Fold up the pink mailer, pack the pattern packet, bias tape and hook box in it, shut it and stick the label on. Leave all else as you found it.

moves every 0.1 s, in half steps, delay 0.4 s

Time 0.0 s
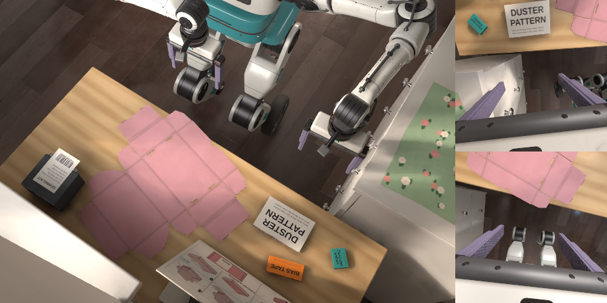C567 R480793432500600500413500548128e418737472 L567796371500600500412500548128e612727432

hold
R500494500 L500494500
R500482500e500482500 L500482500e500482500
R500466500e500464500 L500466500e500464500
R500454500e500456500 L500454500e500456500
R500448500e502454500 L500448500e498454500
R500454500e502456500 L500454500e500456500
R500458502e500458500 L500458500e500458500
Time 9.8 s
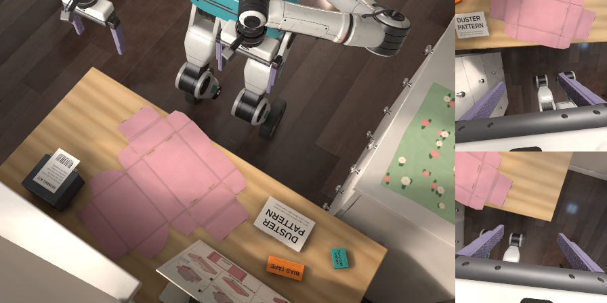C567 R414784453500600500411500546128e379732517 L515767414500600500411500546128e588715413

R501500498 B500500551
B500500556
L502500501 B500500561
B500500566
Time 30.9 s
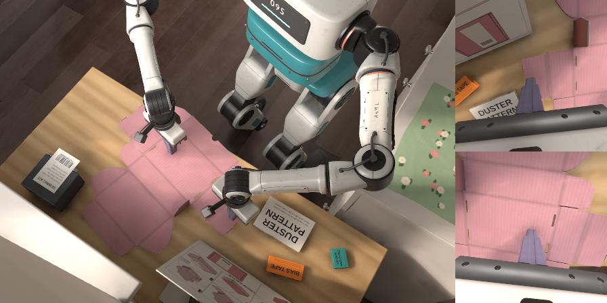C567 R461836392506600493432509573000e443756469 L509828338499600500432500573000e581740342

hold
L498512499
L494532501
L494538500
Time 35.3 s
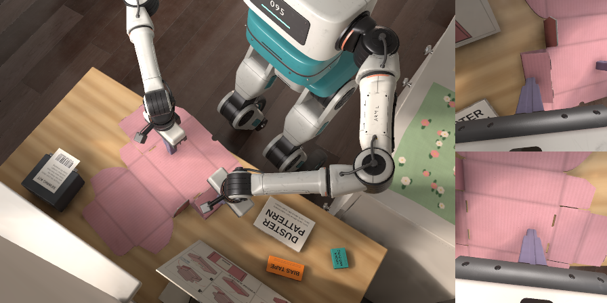C567 R461836392505600494432508573000e443756469 L498831352484597516434477571000e581745342

L502512493488500486500
L498508500492500492500
L493506504
L493504504
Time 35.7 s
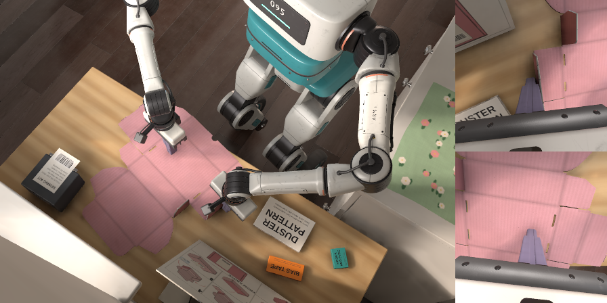C567 R461836392505600494432508573000e443756469 L503834346494600506432491573000e578744342

hold
L496496501505500503500
L495488503513500511500
L493484506519500518500
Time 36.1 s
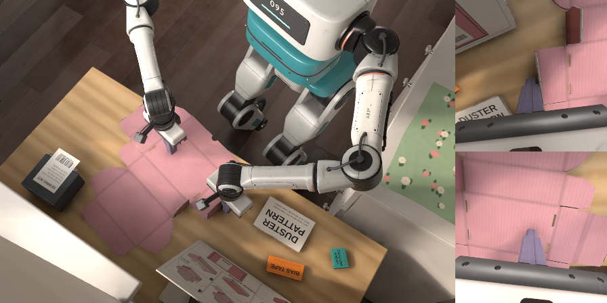C567 R461836392506600494432508573000e443756469 L503836346500600500432500573000e574744343

L490484509524500523500
L483484515526500522500
L476486520524500521500
L470490528519500518500
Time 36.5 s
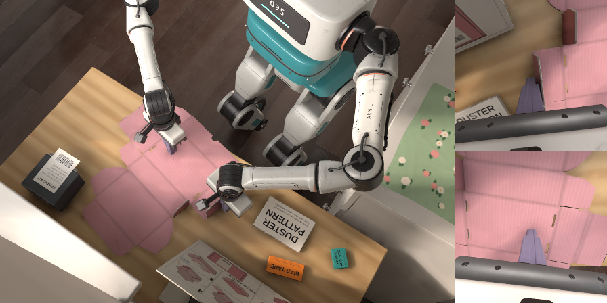C567 R461836392506600494432508573000e443756469 L502834347496600504432494573000e576744343

L465496534513500511500e496504501
L462504537508502506500
L466512536503502503500
L478506520498498499500
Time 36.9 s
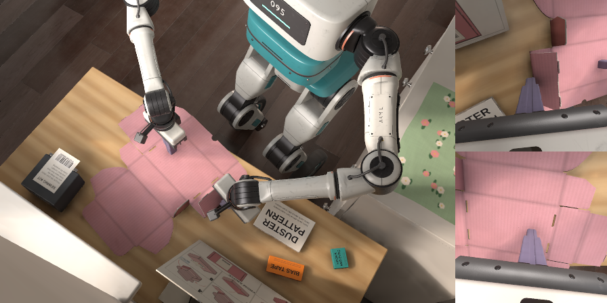C567 R461836392505600494432508573000e443756469 L500830349480596521434471570000e586746342

L486502512491500490500
L491502506483500484500
L493502504481500482500
L494500501486500487500
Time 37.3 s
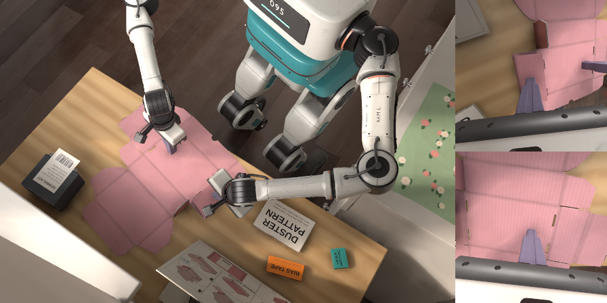C567 R461836392506600494432508573000e443756469 L494830356475593527437463568000e583747342

hold
L507496488503500503500
L524484471514500513500
R502514500 L537482458521500517500
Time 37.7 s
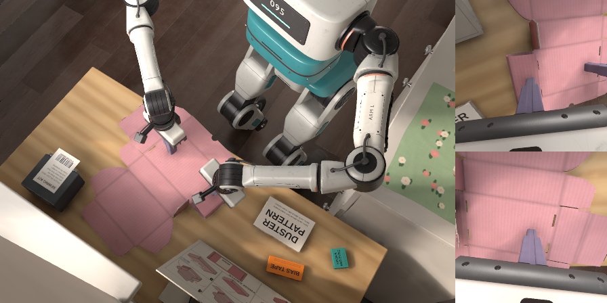C567 R461836392506600494432508573000e443756469 L492830358484597517434477571000e575744343

R502492500 L541486450519500516500
R515478511 L550494469505500505500
R535478530 L567498506489500490500
R544492542 L570502534479500481500e527472499
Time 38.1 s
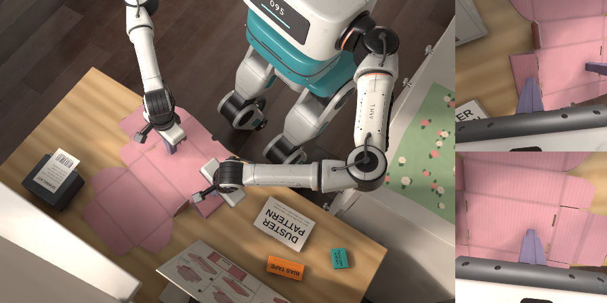C567 R461836392506600494432509573000e443756469 L494827356482597518434475571000e579744342

R538504538 L563510544475500475500e501474498
R524520523 L549518545475500475500e479480499
R512540507 L532522545476500477500
R502538501 L517518533481500482500
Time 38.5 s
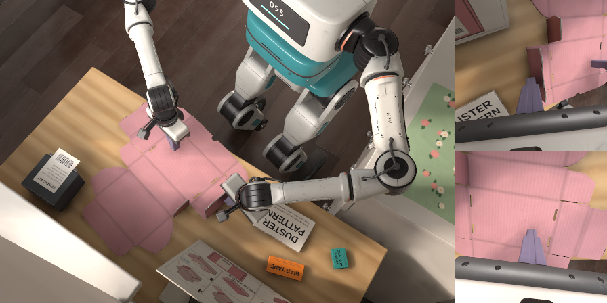C567 R465832395506600494432509572000e441755471 L506825350479595522435469570000e593744341

R500528500 L506510515
hold
hold
hold
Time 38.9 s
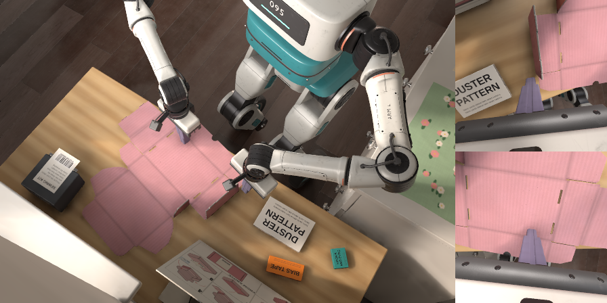C567 R471835401506600494432509573000e440757474 L517828361496600503432495573000e590739341

hold
hold
hold
L497504497
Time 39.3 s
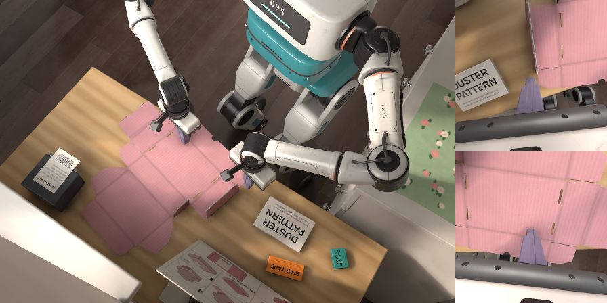C567 R471836401506600494432509573000e440757474 L518829363499600500432500573000e587739341

L497504497501500498500
L497504497
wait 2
R500504500
R497482497 L497498495
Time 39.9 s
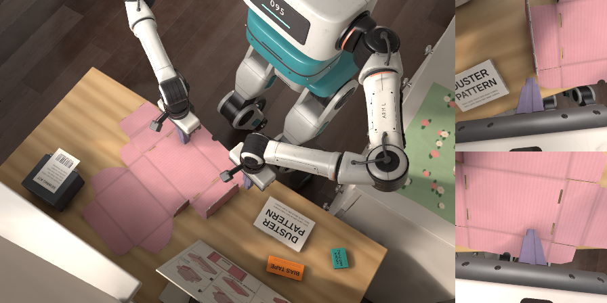C567 R471836401506600494432509573000e440757474 L518830363500600500432500573000e586740341

R478476479 L485480475503500505500
R457484461 L472460454509500510500
R457500461 L464452439511500512500
R465510470 L463452435513500509500
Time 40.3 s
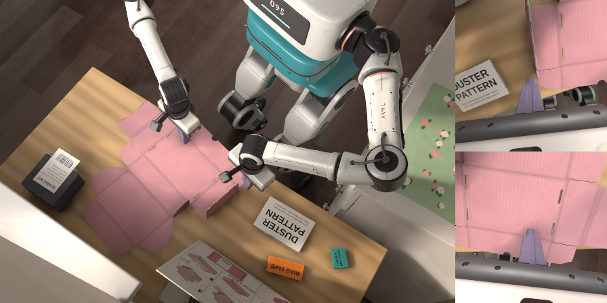C567 R471835401506600494432508573000e440756474 L518830362500600500432500573000e586740342

R483528484 L466452439511500510500
R495542495 L470464448509500510500
R500530500 L482512470
R500528500 L491568490
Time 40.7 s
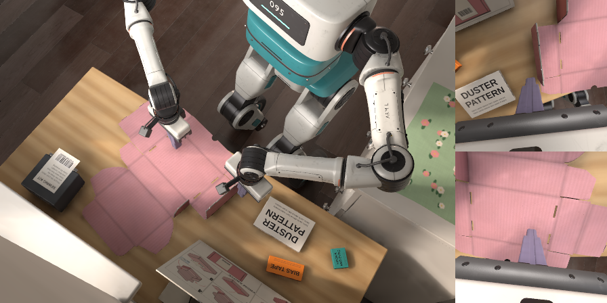C567 R464832394506600494432509573000e441755471 L512823353494600506432492573000e589738341

L494600500497500495500e471530501
Re502506500 L491600506492500492500
L486566512484500486500
L485528514479500483500
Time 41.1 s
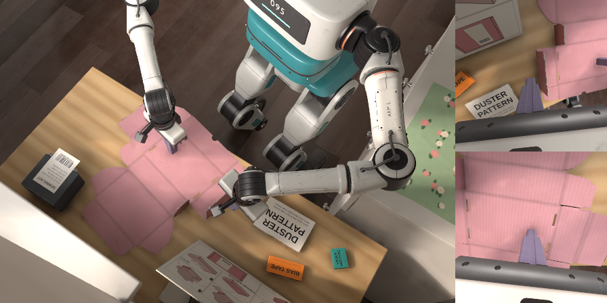C567 R462836392506600493432509573000e443757469 L506817343488599513433483572000e588738341

L485508512485500489500
L486502510
L493502504
L496500501502500501500
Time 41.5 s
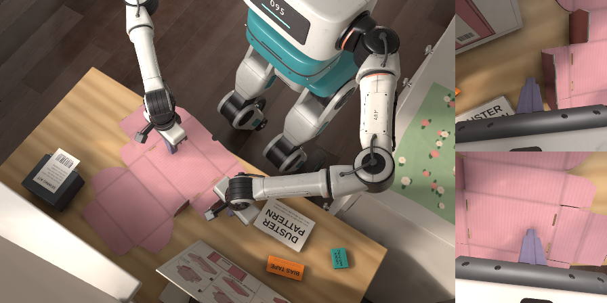C567 R462836392506600494432508573000e443756469 L505835344495600506432492573000e579744342

L496492501510500506500
L495484503518500514500
L491482506524500521500
L488484511526500522500
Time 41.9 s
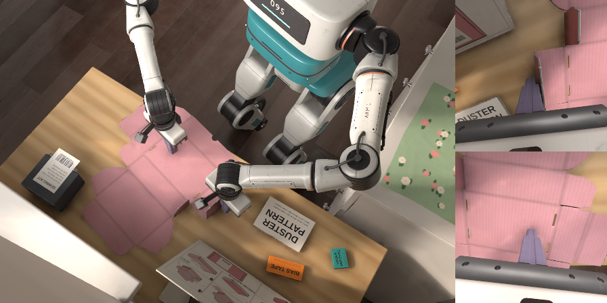C567 R462836392506600494432508573000e443756469 L502836347500600500432500573000e573743343

L482486517524500523500
L475488525521500519500
L469494531516500513500
L466502536510500508500
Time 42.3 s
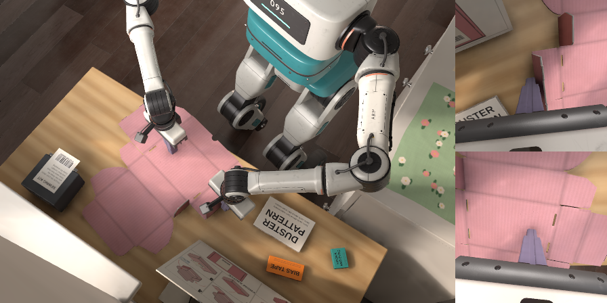C567 R462836392506600494432508573000e443756469 L502833348490599511433485572000e580744342

L461506541508502506500
L473508525500500500500
L482504517492500494500
L488502509486500487500
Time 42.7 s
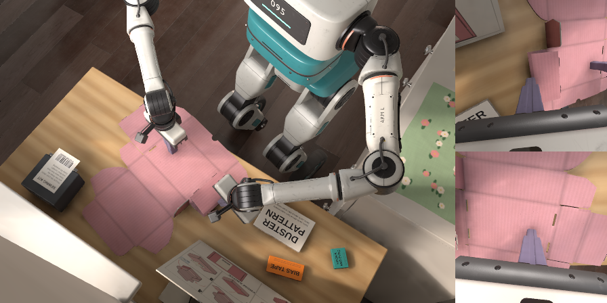C567 R461835392505600494432508573000e443756469 L499829350477594524435466568000e586747342

L493502504483500484500
L494500501483500484500
L496500499489500490500
L499500494498500499500
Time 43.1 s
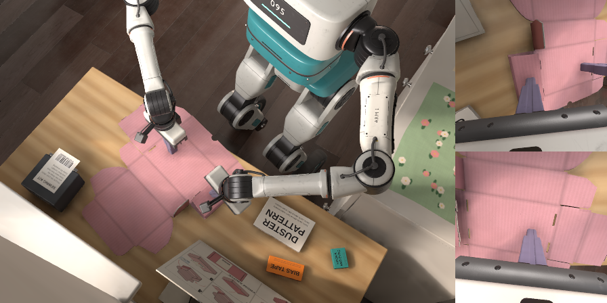C567 R461836392506600494432508573000e443756469 L493830357477594525436466569000e580747342

L513492480510500508500
R500524500 L530480465519500516500
R500504500 L540482455519500518500
R505482503 L544490456514500513500
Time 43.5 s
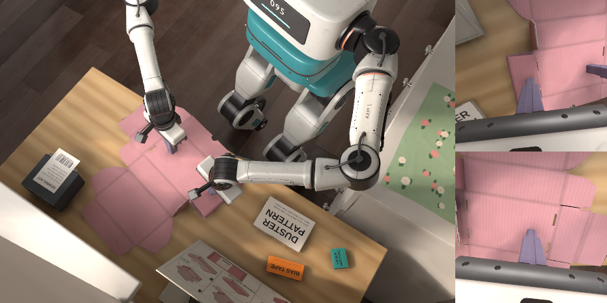C567 R461836392506600494432509573000e443756469 L491829358487598514433481572000e573744343

R524476521 L558498485499500496500
R541484539e489494515 L571500521483500484500e535472499
R539500542 L568506540476500477500
R533512531 L557512545475500475500
